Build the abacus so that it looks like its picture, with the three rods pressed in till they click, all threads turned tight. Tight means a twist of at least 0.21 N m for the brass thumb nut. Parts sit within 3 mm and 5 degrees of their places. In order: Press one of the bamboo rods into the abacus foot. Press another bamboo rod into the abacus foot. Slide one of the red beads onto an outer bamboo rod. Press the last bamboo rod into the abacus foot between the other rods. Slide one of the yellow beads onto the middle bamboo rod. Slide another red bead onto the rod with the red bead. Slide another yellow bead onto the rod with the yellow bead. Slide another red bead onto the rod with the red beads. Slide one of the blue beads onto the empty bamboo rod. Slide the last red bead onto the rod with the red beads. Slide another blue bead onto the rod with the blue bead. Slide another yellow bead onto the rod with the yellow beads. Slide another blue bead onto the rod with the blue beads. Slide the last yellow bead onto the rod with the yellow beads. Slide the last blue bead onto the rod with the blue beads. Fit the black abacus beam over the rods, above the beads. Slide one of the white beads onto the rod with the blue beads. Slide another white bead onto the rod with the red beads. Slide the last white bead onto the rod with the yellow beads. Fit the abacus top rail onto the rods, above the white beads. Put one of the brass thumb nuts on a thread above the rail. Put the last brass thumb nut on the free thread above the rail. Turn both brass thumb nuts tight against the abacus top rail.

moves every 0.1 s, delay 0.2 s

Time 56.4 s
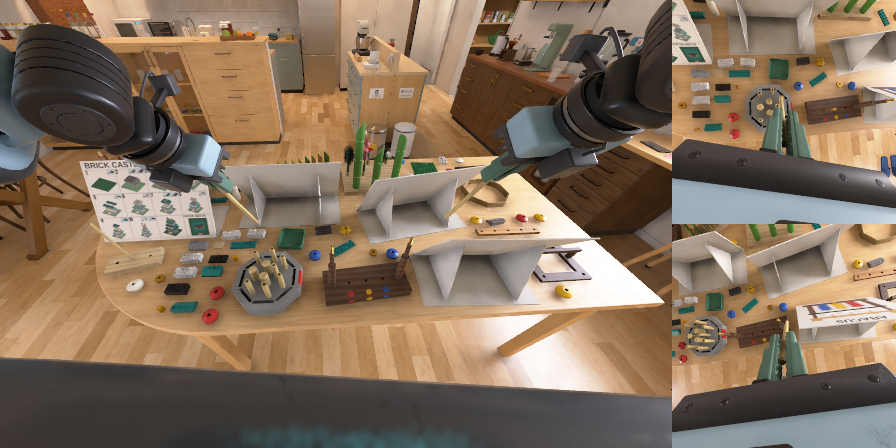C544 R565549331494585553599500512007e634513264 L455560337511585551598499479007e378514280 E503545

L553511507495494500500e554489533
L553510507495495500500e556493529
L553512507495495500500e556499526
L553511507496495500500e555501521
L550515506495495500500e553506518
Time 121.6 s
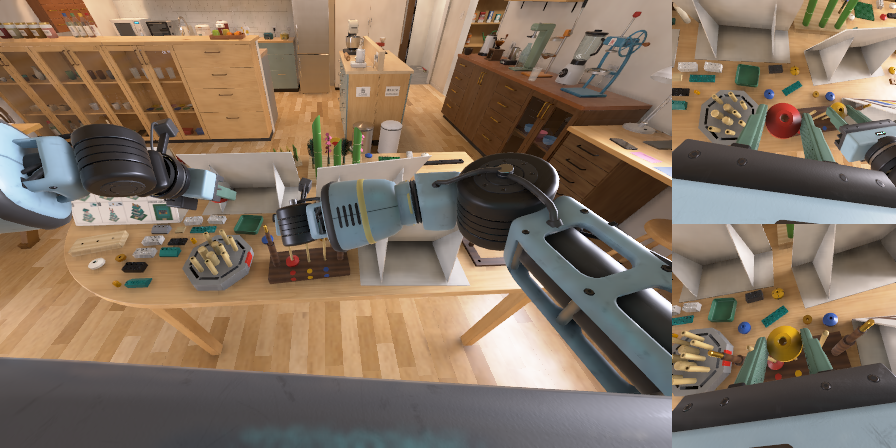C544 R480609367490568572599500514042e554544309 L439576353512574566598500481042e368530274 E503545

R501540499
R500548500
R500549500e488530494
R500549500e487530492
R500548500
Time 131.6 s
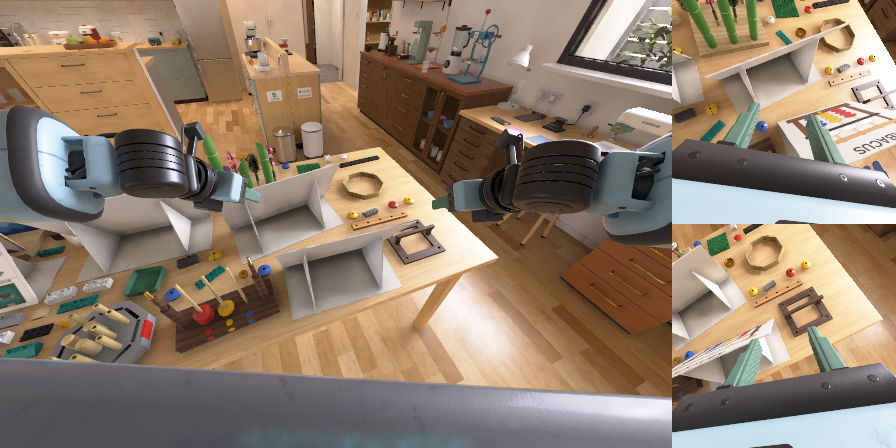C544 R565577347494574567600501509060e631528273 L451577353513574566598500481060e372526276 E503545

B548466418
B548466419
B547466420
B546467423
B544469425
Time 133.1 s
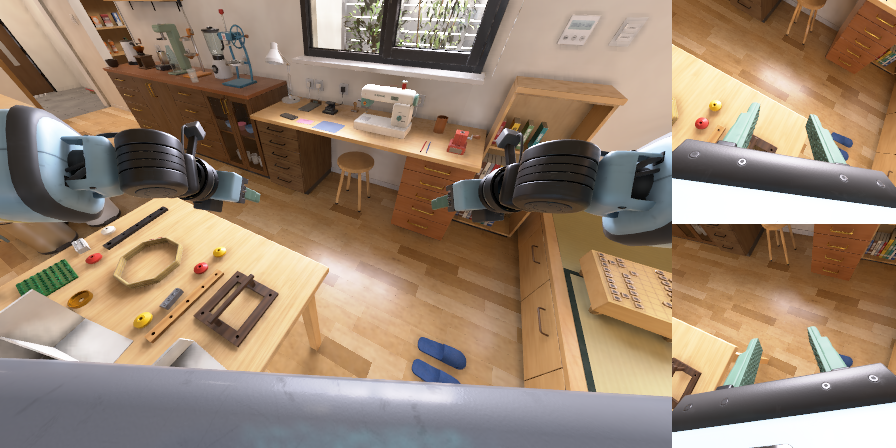C544 R564577347493574566600501509060e633528272 L450577353512575566598500481060e374526281 E503545

hold
hold
hold
L498503501
L484516502499497500500
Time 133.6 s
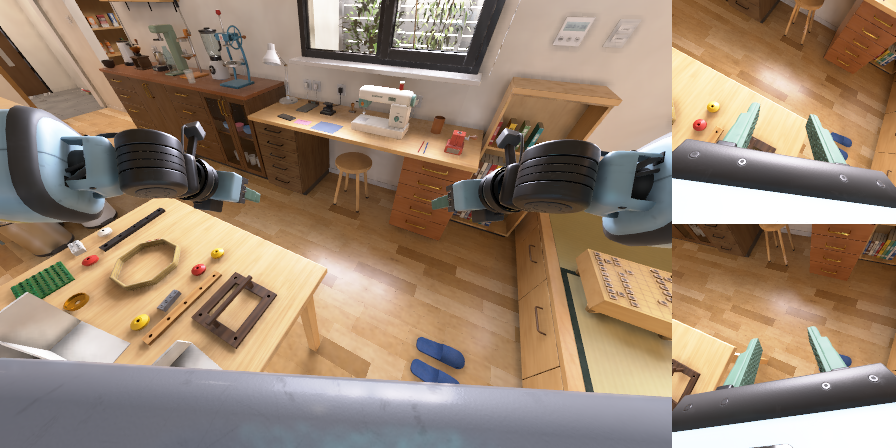C544 R565577347494574567600501509060e634528272 L451577353512574566598500481060e375526282 E503545

L470531502498494500500
L462539503497493500500
L462540504497494500500
L463539504498494500500
L463539503498493500500
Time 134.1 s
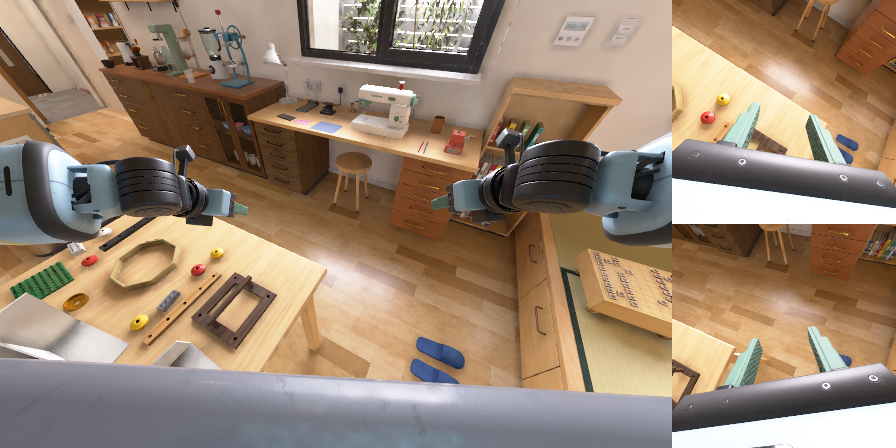C544 R565577347493574566600501509060e634528272 L440588354508576564599500488060e371532278 E503545

L463538503498493500500
L462539503497493500500e495510492
L462539503497494500500e496509493
L462539503498494500500e497510495
L463539503498493501500
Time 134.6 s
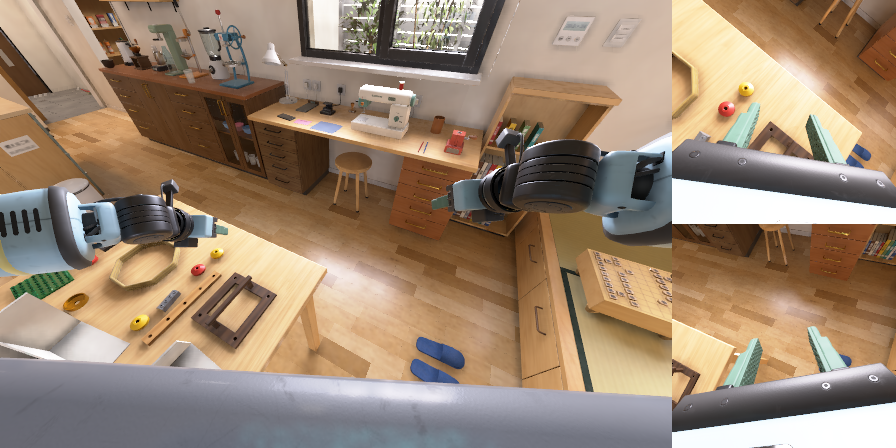C544 R565577348493574567600501509060e634528272 L418611356500580561600499502060e366540273 E503545

L463538503497493501500
L463538504497493500500
L463538503498494500500
L463538503498494500500e503516503
L465535502498494500500e503516503
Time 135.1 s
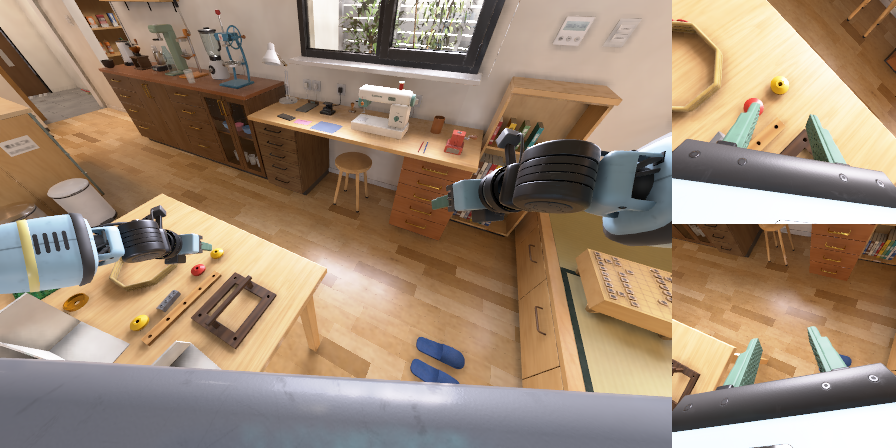C544 R565577347494574567600501509060e633528272 L398633358493583556599500514060e366546272 E503545

L479522501499496500500
L493508500
hold
hold
L500500500
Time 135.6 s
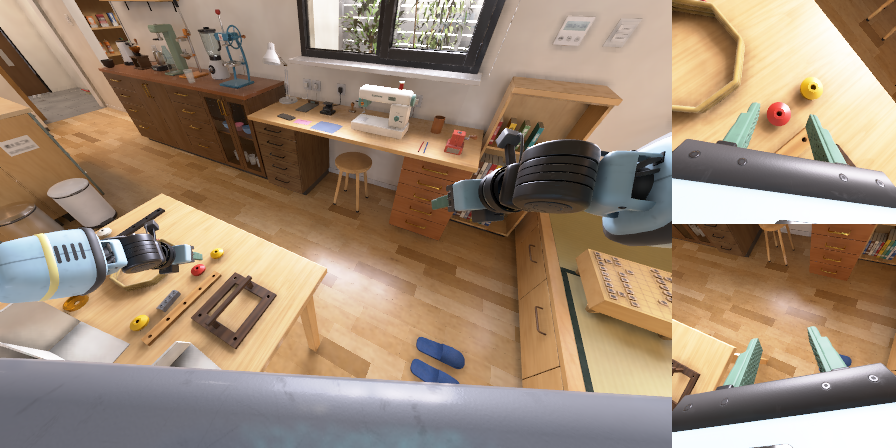C544 R565577347494574567600501509060e634528272 L386645359489584554598500520060e367552273 E503545

hold
L499511503
L498531506499499500500
L497543507
L497542506
L498528504
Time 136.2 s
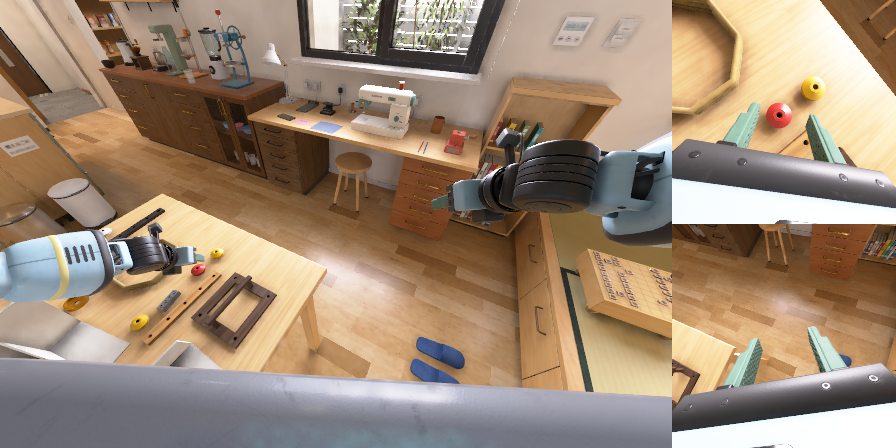C544 R565577348494574567600501509060e633528272 L386650361489584553598500521060e369555277 E503545

L499512501
L500502500
hold
L500500500500500500460
L500500500500500500460
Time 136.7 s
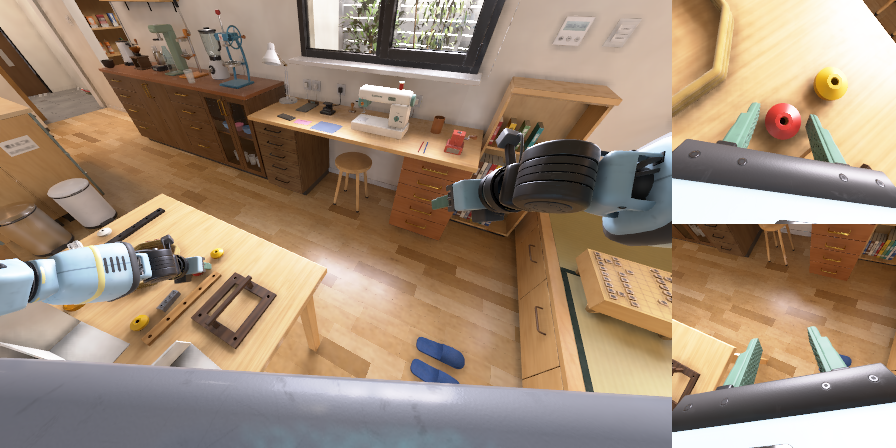C544 R565577347494574567600501509060e633528272 L385663362489584553598500521060e374562281 E503545

L500500500500500500460
L500500500500500500460
L500500500500500500490
L500500500500500500490
L500500500500500500490
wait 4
L502477500
L505455499500501500500
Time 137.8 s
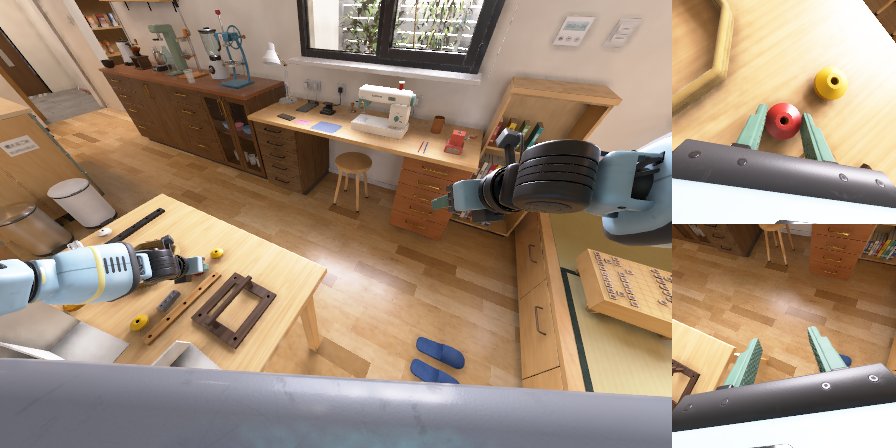C544 R565577347494574567600501509060e633528272 L385663362489584553598500521042e374562281 E503545

L516448497501503500500
L528455495502505500500
L536456496502506500500
L538457496502507500500
L538458495503507500500e496485495
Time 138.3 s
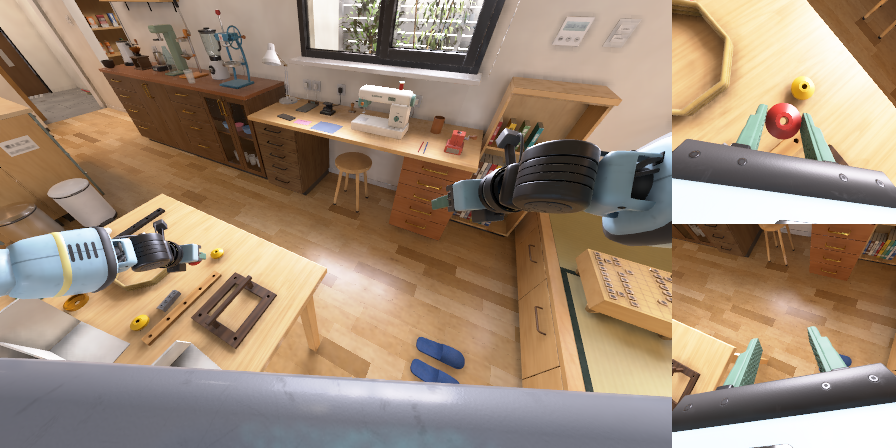C544 R565577348494574567600501509060e634528272 L392644361490583555598500517042e368552275 E503545

L539458495503507500500
L539458495503507500500
L539457496502507500500
L539457496502506500500
L539458495503506499500
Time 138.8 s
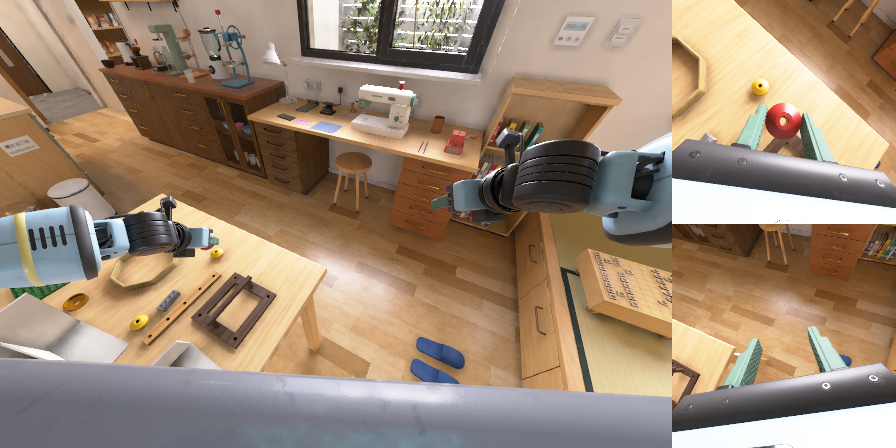C544 R565577347494574567600501509060e633528272 L412620358497580560600500505042e366545273 E503545

L538458495503507499500
L538458495502507500500e508482511
L539458495502507500500e511480514
L539457495503507500500e512480514
L539457495503507500500
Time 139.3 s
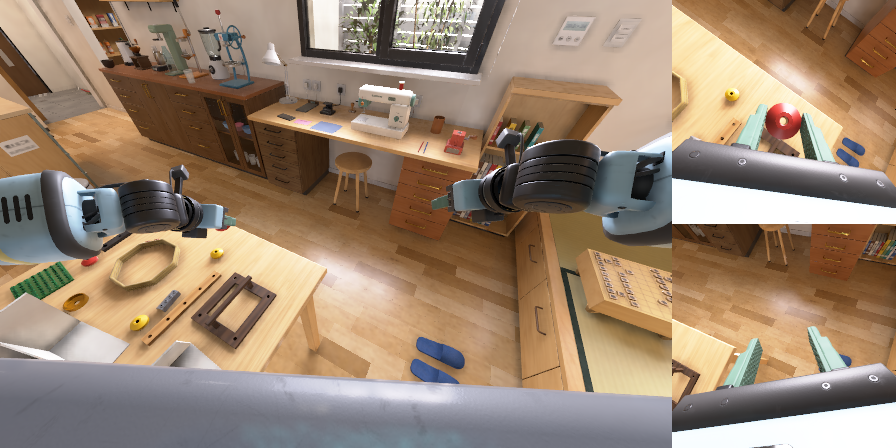C544 R565577347494574567600501509060e634528272 L433597355505577563600499492042e369538276 E503545

L536460495503506500500
L523475497
hold
hold
L499500500500501500500
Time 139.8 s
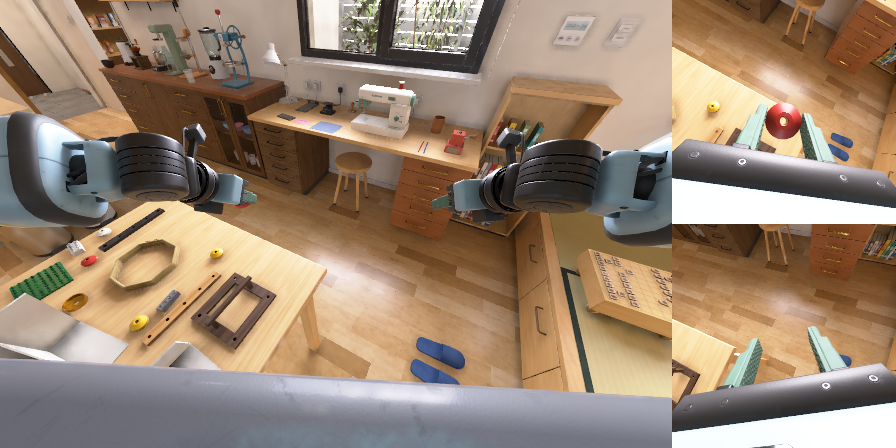C544 R564577347494574567600501509060e633528272 L451577352512574566598501482042e375528283 E503545

hold
hold
hold
hold
B500500502
B500501507
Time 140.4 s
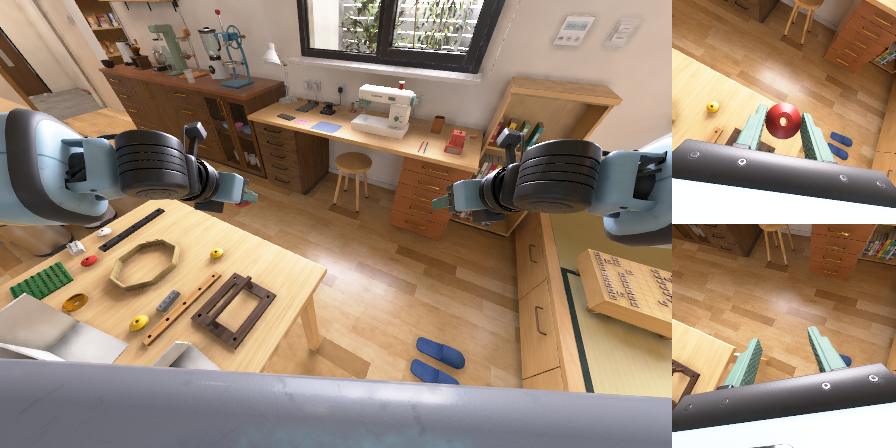C544 R564577347493574567600501509060e633528272 L451577352512574566598501481042e375528283 E503545

B500501515
B501501523
B502501531
B502501539
B502502546
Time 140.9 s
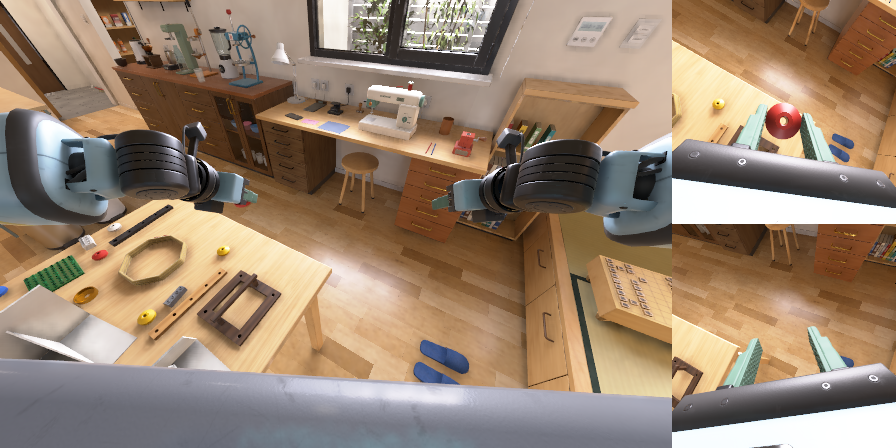C544 R565577347493574567600501509060e634528272 L451577352512574566598501481042e375528283 E503545

B503502552
B504503558
B504503563
B503503569
B503503573
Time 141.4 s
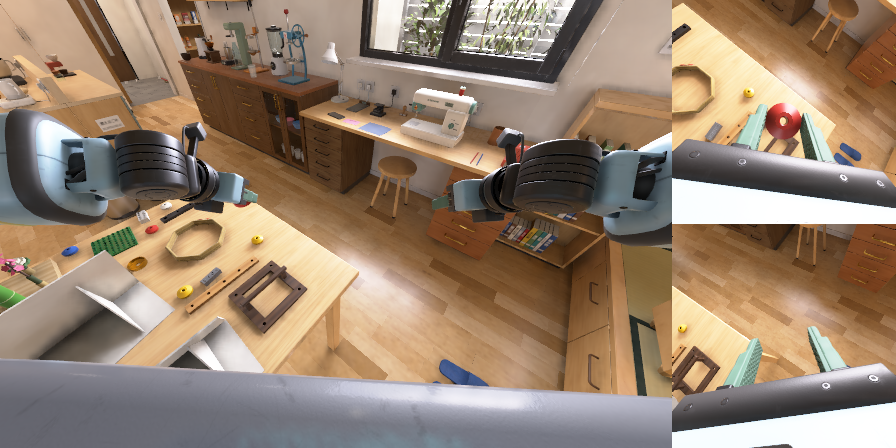C544 R564577347493574567600501509060e634528272 L451577352512574566598501481042e375528283 E503545

B504503577
B504503579
L500501501 B504504582
B505504584
B505504584
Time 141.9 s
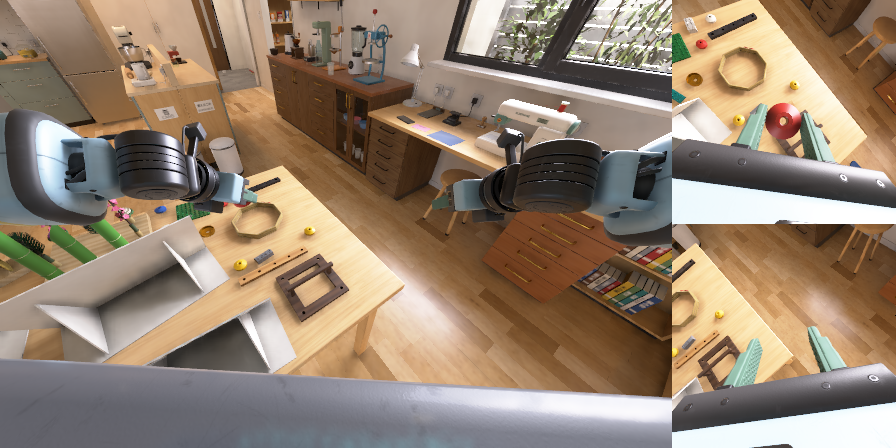C544 R564577347494574566600501509060e633528272 L451577352512574566598501481042e375528283 E503545

B504504584
B504504583
B504503581
B504503578
B504503575
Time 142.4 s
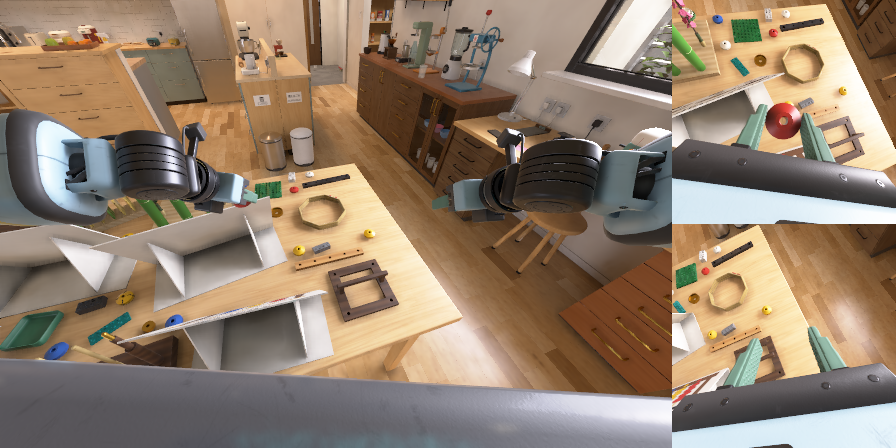C544 R564577347494575566600501509060e633528272 L451577352512574566598501481042e375528283 E503545

B504503572
B504503567
B503503562
B503503556
B503502549
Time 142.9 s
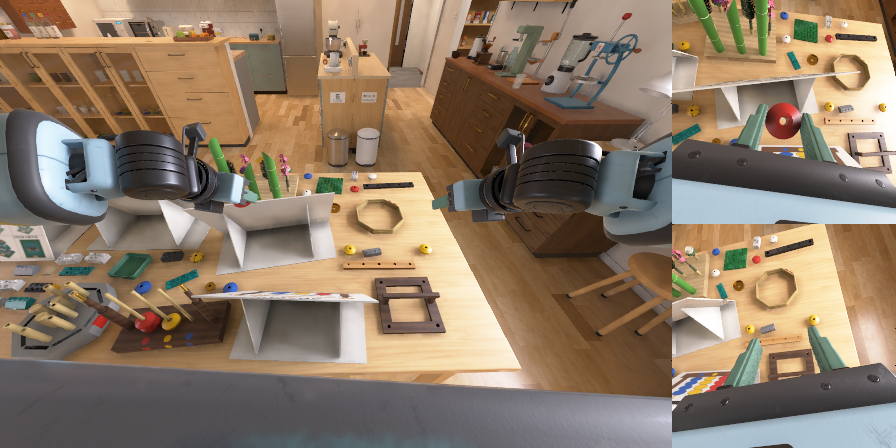C544 R565577347494575566600501509060e634528272 L451577352512574566598501481042e375528283 E503545

B502502543
B501501536
B501501528
B501501520
B501501512
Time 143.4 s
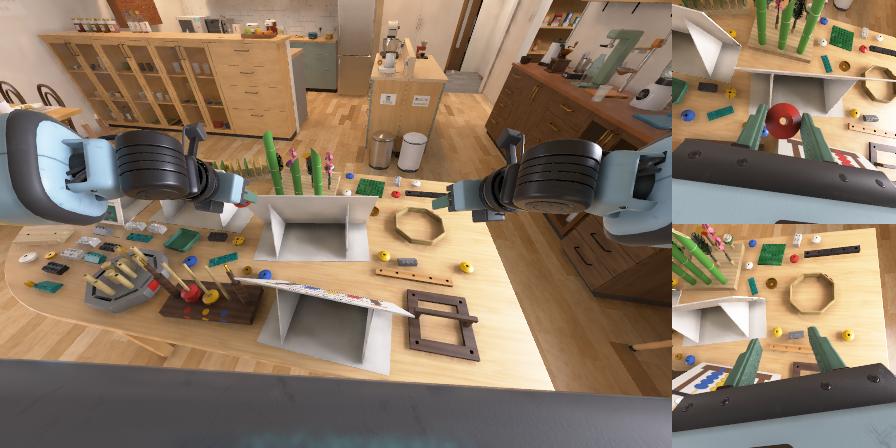C544 R565577347494575566600501509060e634528271 L451577352512574566598501481042e375528283 E503545

hold
hold
hold
hold
hold
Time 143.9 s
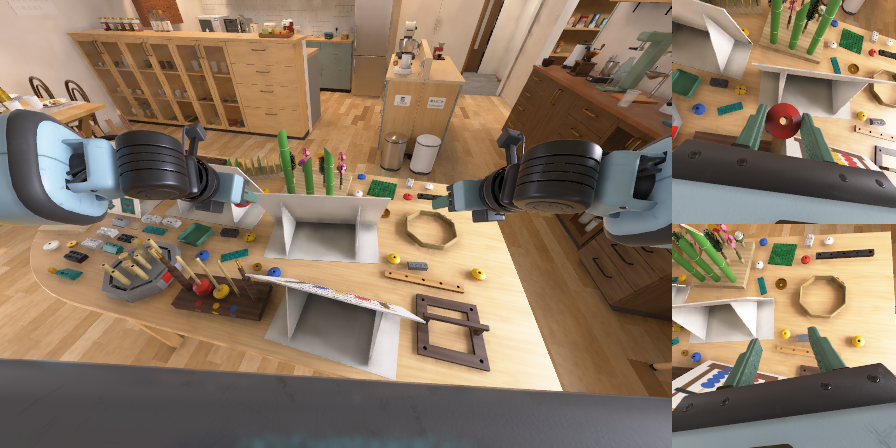C544 R565577347494574566600501509060e634528271 L451577352512574566598501481042e375528283 E503545

R502503501500502500500
R515516504499510501500
R528531506498519501500
R535538507498523501500
R535539507498524502500
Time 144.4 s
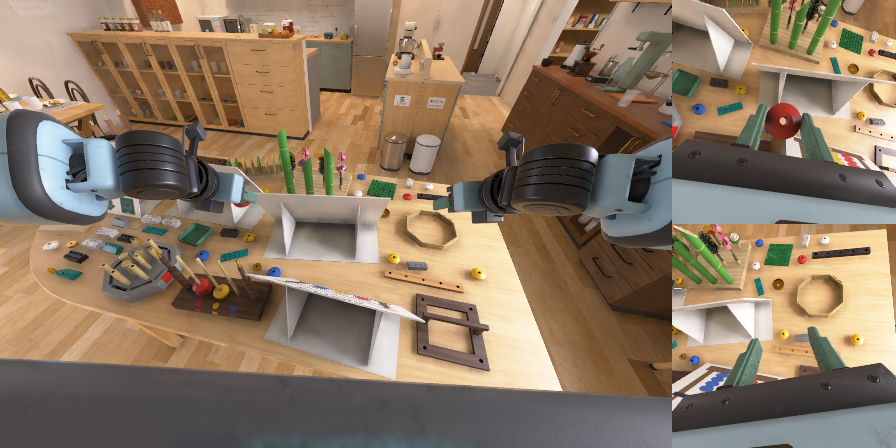C544 R567580348497575566600501503060e634529272 L451577352512574566598501481042e375528283 E503545

R535539507498525502500
R534539507498524501500
R534539506497524501500e494512510
R534538506497524502500
R534538506498524502500
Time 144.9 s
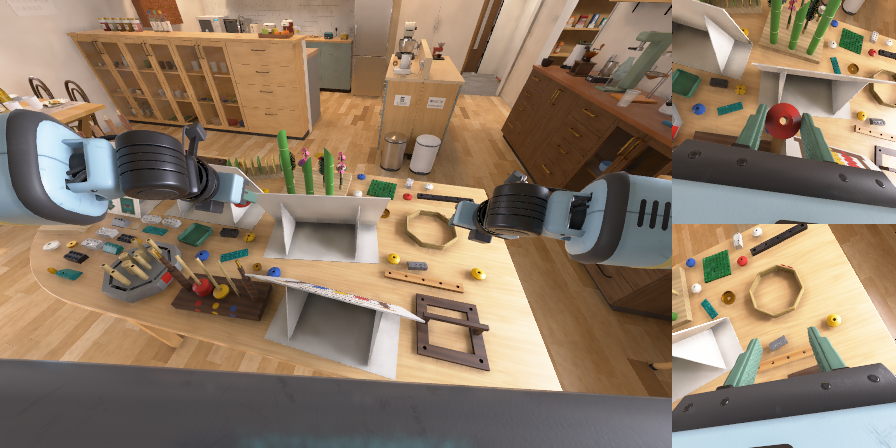C544 R586601352523578558591503459060e632539275 L451577352512574566598501481042e375528283 E503545

R533539505498524501500
R533538505498524501500
R532538505498524502500
R532538505498524502500
R532539504497524501500e483518514
